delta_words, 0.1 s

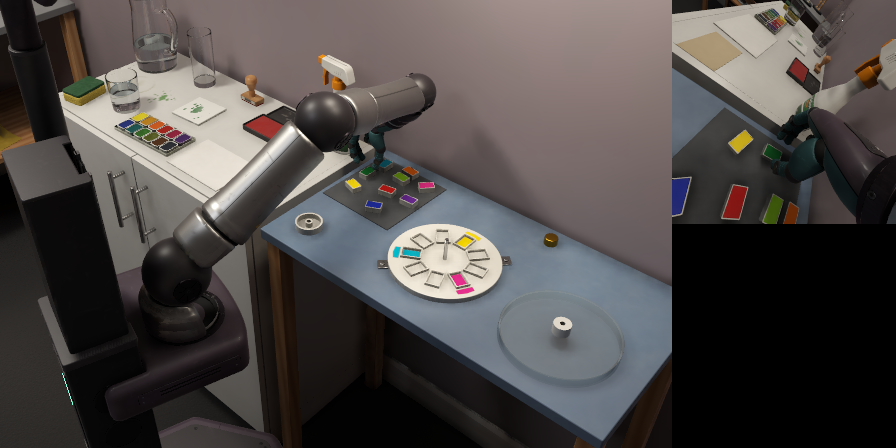R 66 964 1441, 0 100 0, -73 0 68, 31, tips 15 24 124, 24 70 125, 6 70 125, -10 40 66, -21 39 60. Base. Camera 1006, 0 62 78, 100 0 0

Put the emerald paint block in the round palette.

R down 5 near 1 ccw 1 open 1t500500501i500500500m500500500r500500501l500500501 B500500500
